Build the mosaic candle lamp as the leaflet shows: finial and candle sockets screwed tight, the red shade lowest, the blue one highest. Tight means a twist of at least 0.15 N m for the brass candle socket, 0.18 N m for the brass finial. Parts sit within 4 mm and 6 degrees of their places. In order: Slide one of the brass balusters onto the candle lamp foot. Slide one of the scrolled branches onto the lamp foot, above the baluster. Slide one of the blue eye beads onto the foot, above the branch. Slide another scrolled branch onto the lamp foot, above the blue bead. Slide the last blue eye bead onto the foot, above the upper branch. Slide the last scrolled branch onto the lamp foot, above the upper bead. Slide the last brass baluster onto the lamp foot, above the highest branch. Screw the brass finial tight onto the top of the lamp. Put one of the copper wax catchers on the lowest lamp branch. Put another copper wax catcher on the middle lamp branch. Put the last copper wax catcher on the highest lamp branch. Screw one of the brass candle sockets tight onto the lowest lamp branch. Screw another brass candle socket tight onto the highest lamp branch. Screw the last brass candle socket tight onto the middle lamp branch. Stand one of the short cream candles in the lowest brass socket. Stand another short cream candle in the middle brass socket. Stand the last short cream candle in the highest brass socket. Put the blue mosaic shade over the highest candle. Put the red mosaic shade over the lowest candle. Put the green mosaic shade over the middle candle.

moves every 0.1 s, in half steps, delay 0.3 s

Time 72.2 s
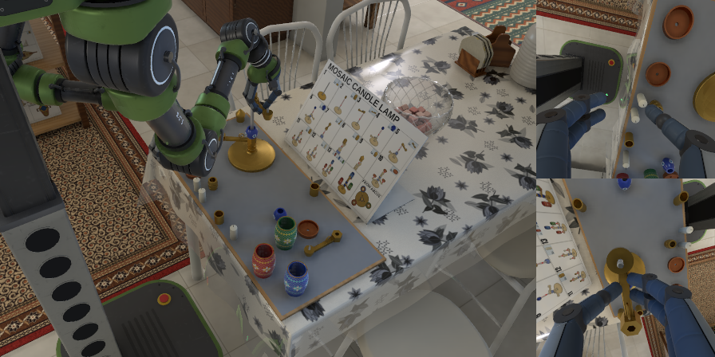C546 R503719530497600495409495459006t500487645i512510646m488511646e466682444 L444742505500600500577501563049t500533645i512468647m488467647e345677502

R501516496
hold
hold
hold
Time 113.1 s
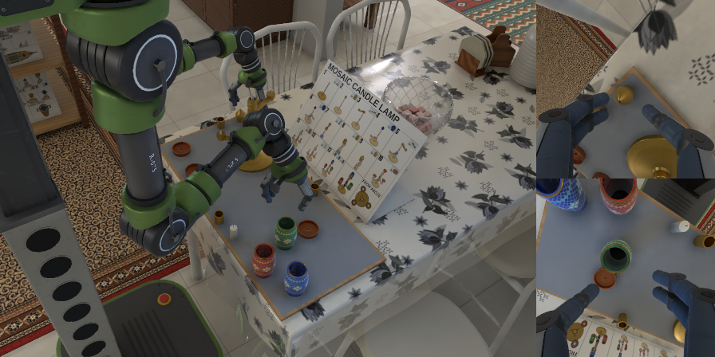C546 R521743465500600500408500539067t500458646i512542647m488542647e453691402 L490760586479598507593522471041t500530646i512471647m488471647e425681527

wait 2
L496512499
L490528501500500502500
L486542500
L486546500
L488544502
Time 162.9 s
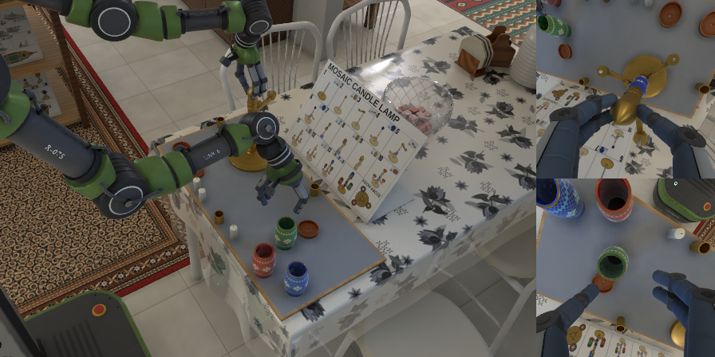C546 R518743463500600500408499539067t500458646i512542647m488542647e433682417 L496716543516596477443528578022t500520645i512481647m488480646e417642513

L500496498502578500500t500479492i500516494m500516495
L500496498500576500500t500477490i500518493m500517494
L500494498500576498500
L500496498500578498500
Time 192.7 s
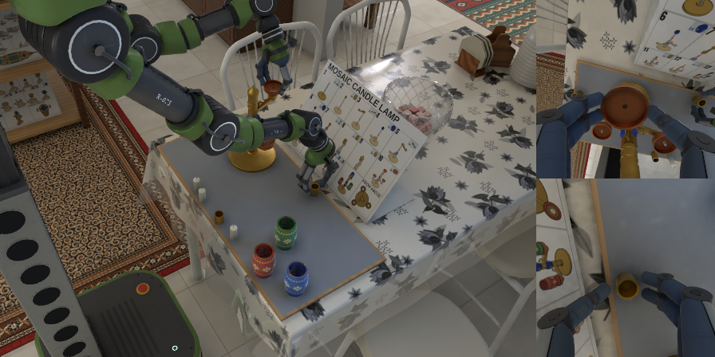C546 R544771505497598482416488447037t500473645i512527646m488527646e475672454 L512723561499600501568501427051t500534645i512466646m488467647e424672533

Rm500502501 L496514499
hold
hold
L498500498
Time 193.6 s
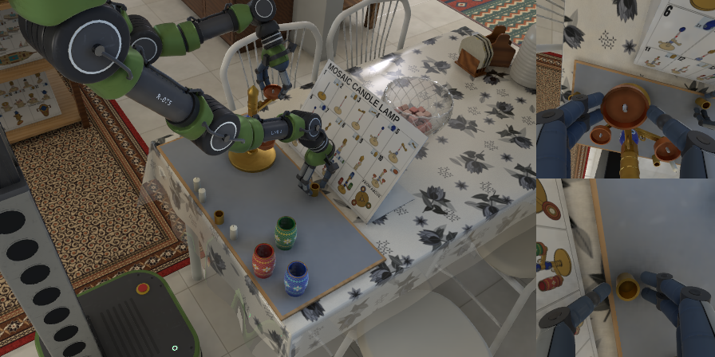C546 R544771505498598482416488447037t500473646i512527647m488527647e475672454 L512727561499600501568501427051t500534645i512466646m488467647e423673533

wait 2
Rt500505500i500495500m500494500 Lt500494499i500506499m500506499
Lt500499500i500501500m500501500
Rt500505500i500495500 Lt500502500i500498500m500498500
Rt500505500i500495500m500494500 L498494500t500503500i500497500m500497500
Rt500505500i500495500m500494500 L498480500t500503500i500496500m500496500
Rt500505500i500495500m500494500 L498462500500498500500t500506500i500494500m500494500
R496496498t500501500i500499500m500494500 L488452502500496500500i500496500
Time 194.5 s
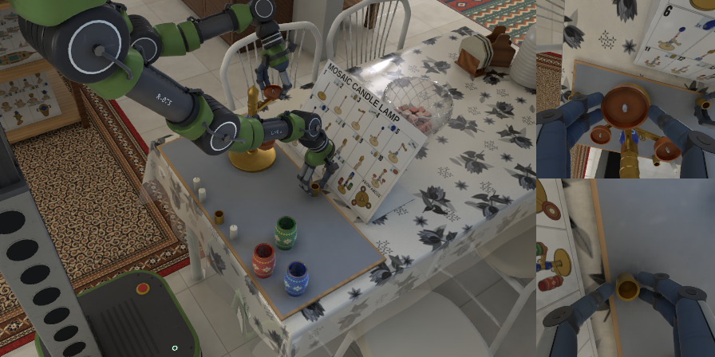C546 R544771505498598482416488447028t500477645i512522647m488522647e475672454 L512727561499600501568501427053t500535645i512464646m488466647e423673533

Rt500503499i500497499m500497499 L475452507500490500500
Rt500509496i500493497m500494497 L449466518500480500500
R498494498t500511495i500492497m500493496 L426482529500470500500
R498478498t500511496m500493497 L402498538500460500500
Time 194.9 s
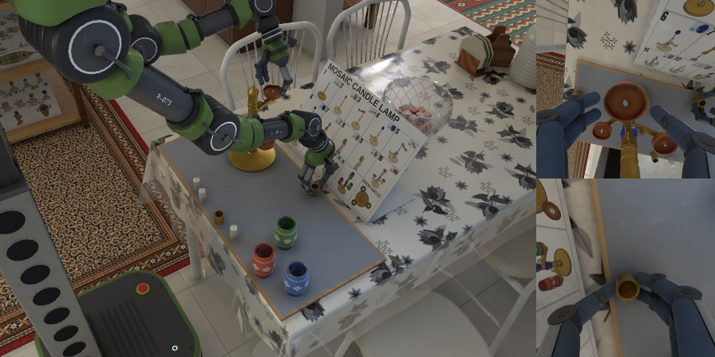C546 R544771505498598482416488447021t500480646i512520647m488517647e475672453 L511722561499600501569501427063t500541645i512459646m488461647e423673533

R498458498i500492498 L392506542500452500500t500500501
R496436499 L385510546500444500500
R496420501502498500500t500509497 L385512546500442500500
R494402501504498502500 L385512546500440500500
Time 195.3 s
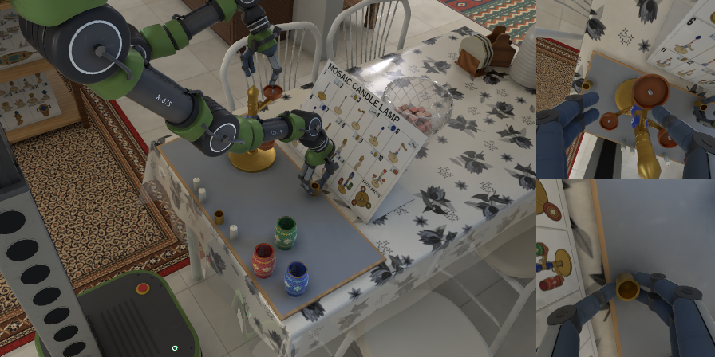C546 R545770505498598482416488447019t500482645i512519646m488516646e474673453 L500718566499600501579501439066t500542645i512459646m488459647e414679532

R492388501506500503500t500510497i500491497m500492498 L387514544500438500500
R490376503509504505500t500512496i500489497m500491497 L387514544500438500500
R484372502511508506500t500513495i500488496m500489496 L387514544502440500500
R470374500511506507500 L387512544502442500500
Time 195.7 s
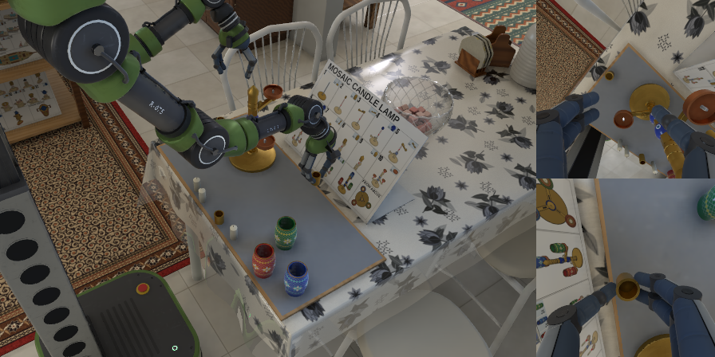C546 R544757505498599483416489447019t500482645i512519647m488516646e469678448 L480720574500600500595500470066t500542646i512459646m488459647e398686527

R452382498509504505500 L387512544502446500500
R426400494505498505500 L396512541502452500500
R406420492503494504500 L405510536502460502500
R386446489501488504500 L424508528502470502500
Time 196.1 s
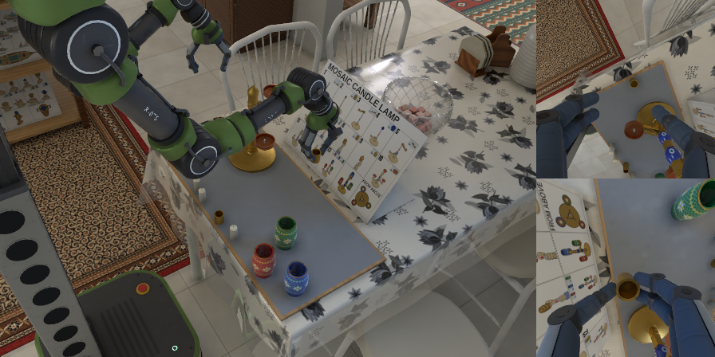C546 R541735506495599490415490449018t500482645i512519646m488516646e465681444 L460722582500600500600500507066t500542646i512459646m488459647e385690520

R377468488500486502500 L445506521500480502500
R370484491498482500500 L468504512500488500500
R369494499496478499500
R371498516494474497500 L496498499
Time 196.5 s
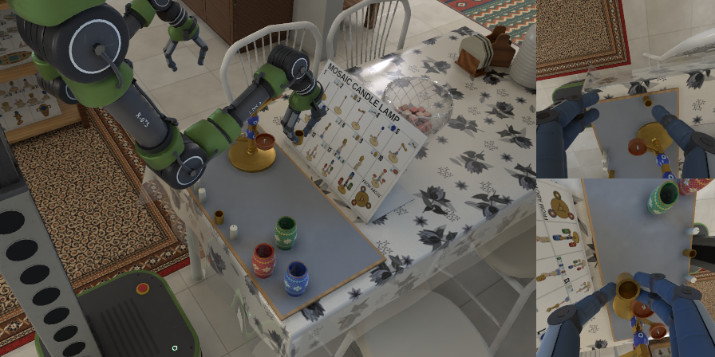C546 R526720505493599493417490446018t500482645i512519646m488516646e458685439 L443724589500600500594500533066t500542646i512459646m488459647e379691514

R376500536492470497500
R389500562491468495500
R405500582491468495500t500511496i500489496m500491497
R420502601493472495500t500510497i500490497m500492498
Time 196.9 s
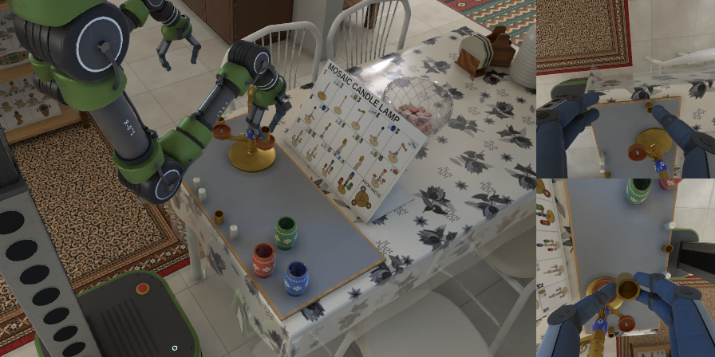C546 R504718505496599490424490436018t500482645i512519646m488516646e446689432 L439725591501600500592500538066t500542646i512459646m488459647e378691513

R432504608495474495500t500509497i500491497m500493498
R439514613496476498500t500511496i500490496m500491497
R445526610498478498500t500512495i500489496
R449548600500482498500t500513495m500490496
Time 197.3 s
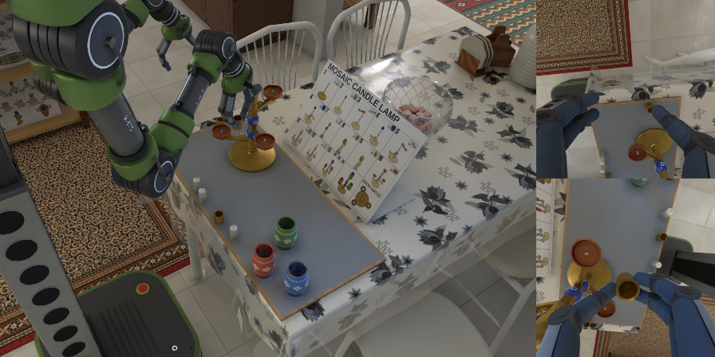C546 R486718518502599484437489423018t500482645i512519646m488516646e443688437 L439725591500600500592500538066t500542646i512459646m488459647e378691513

R455568585502486500500
R464586562502488500500
R473592539502490500500
R482582518
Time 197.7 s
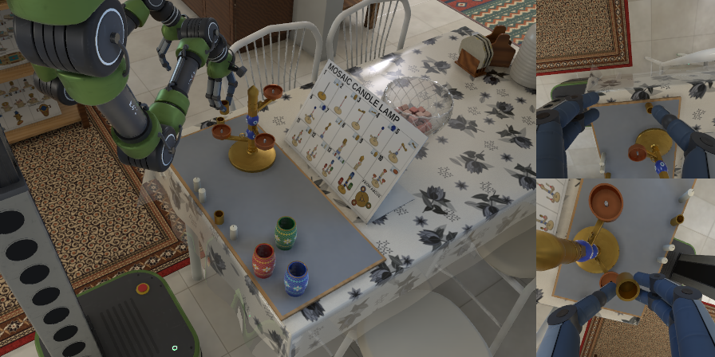C546 R476723538506598482448488415018t500482645i512518646m488516646e443684451 L439725591500600500592500538066t500542646i512459646m488459647e378691513

R491564507502496500500
R496538499
R498516498502498500500
Rt500511497i500490497m500492498
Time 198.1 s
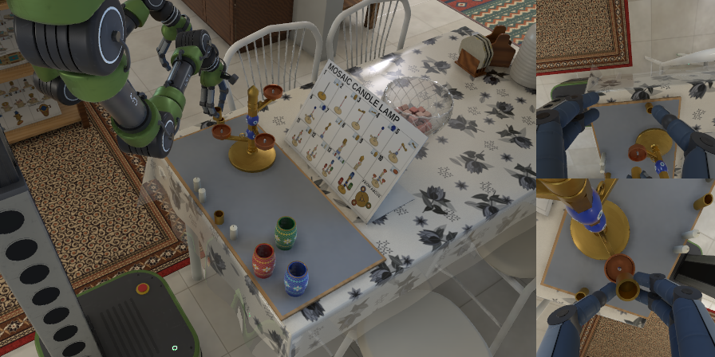C546 R470738547507598482454487412018t500482645i512518646m488516646e442681456 L439725591500600500592500538066t500542646i512459646m488459647e377691513

Rt500508498i500492498m500494498
hold
Rt500509497i500492497
hold
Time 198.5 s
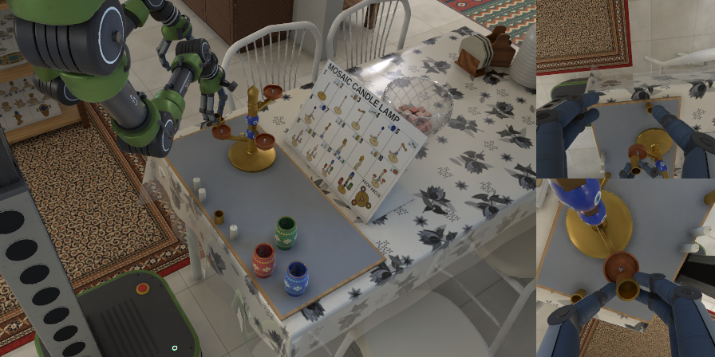C546 R470743547507598483455488412018t500482645i512518646m488516646e442681456 L439725591500600500592500538066t500542646i512459646m488459647e378691513

hold
R502500496 L501498496
hold
hold
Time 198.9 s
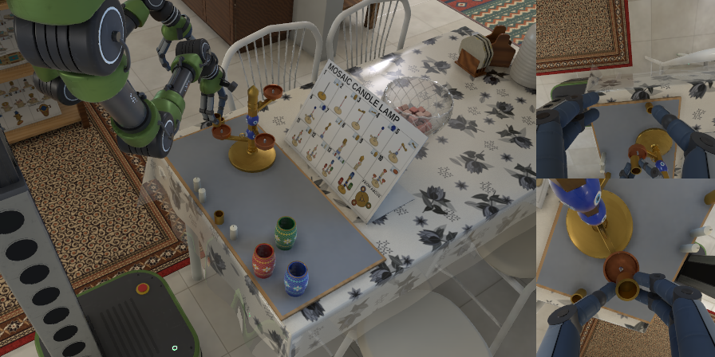C546 R470743547507598483455488412019t500482645i512518646m488516646e442681456 L439725591500600500592500538066t500542646i512459646m488459647e378691513

hold
R509502495506500503500
R519506492509500505500
R519510490
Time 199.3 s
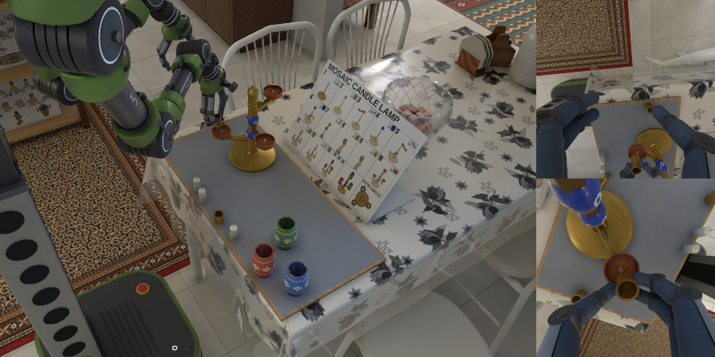C546 R470743547507598483455488412019t500482645i512518646m488516646e442681456 L439725591500600500592500538066t500542646i512459646m488459647e378691513

R513512492
R507512495502500502500
R502510496
R500510498
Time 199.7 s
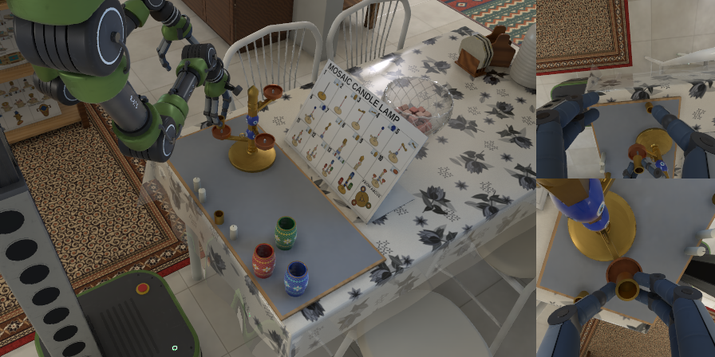C546 R473744547505599487455490411019t500482645i512518646m488516646e443682454 L439725591500600500592500538066t500542646i512459646m488459647e378691513

R498508498
R500508498
R500508498
R501510496
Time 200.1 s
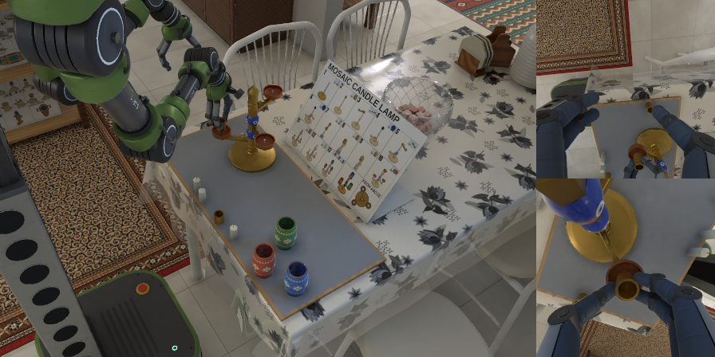C546 R473747546504599487455490411019t500482645i512518646m488516646e443682454 L439725591500600500592500538066t500542646i512459646m488459647e378691513

R499508496
R498506498
hold
hold
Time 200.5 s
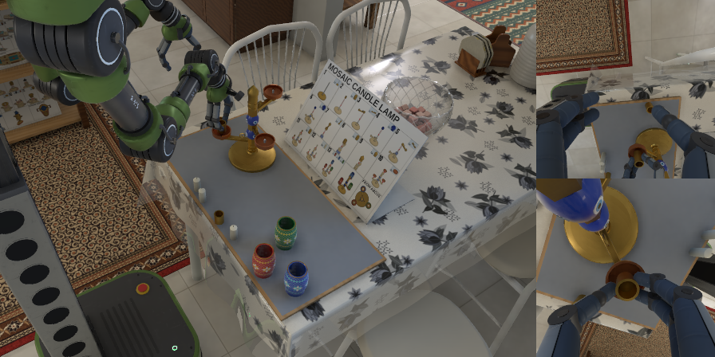C546 R473749546504599487455490411019t500482645i512518646m488516646e443682454 L439725591500600500592500538066t500542646i512459646m488459647e378691513

Rt500510497m500493498
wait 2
R500498498500534500500
R501498496498570500500t500511496i500490497m500491497
R502500496496606499500t500513495i500489497
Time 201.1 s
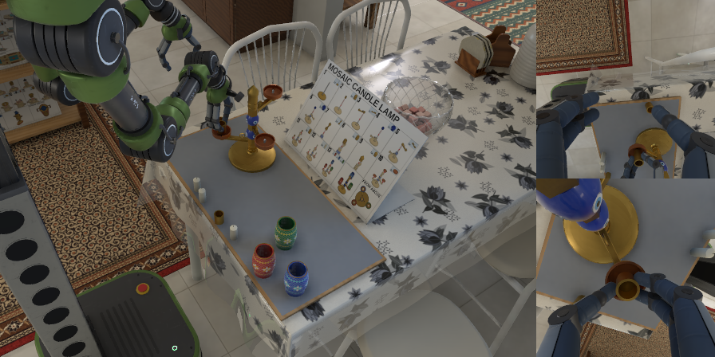C546 R473749546504599487455490411018t500482645i512519646m488516647e443682454 L439725591500600500592500538066t500542646i512459646m488459647e378691513

R502500496492626499500m500490497
R502498496492638499500
R501498494494642499500
R501498494496642499500
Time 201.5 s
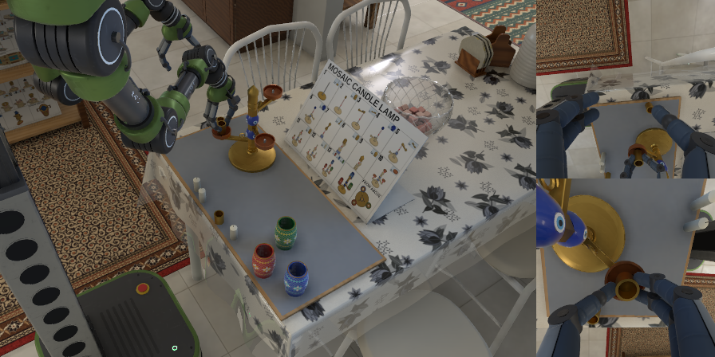C546 R474749546497599485422489439018t500482645i512518646m488516646e443680458 L439725591500600500592500538066t500542646i512459646m488459647e378691513

R501498492496642499500
R499498492498642502500
R497498492498642502500
R497498492498642502500
